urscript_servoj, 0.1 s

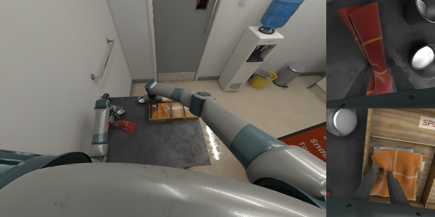R joints 59 -10 -89 49 62 -75 53, 602 141 852, 0 0 -100, 18 -98 0, 33. L joints 3 13 13 99 13 -105 81, 455 420 814, 0 0 -100, 100 3 0, 48. Torso joints 914. Base. Head 7 57. Camera 125 11 1625, 53 6 -84, 12 -99 0
servoj([1.0282, -0.1744, -1.5616, 0.8600, 1.0857, -1.3113, 0.9176]) # right
rq_move(188) # right
servoj([0.0609, 0.2356, 0.2352, 1.7254, 0.2241, -1.8370, 1.4101]) # left
rq_move(159) # left
set_torso([0.914])
set_base([0.000, 0.000, 0.0000])
set_head([0.1204, 0.9990])

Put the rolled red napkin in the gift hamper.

servoj([1.0515, -0.1512, -1.5500, 0.9243, 1.0945, -1.3509, 0.9448]) # right
servoj([0.0633, 0.2358, 0.2360, 1.7227, 0.2268, -1.8377, 1.4085]) # left
rq_move(164) # left
set_base([0.000, 0.000, 0.0002])
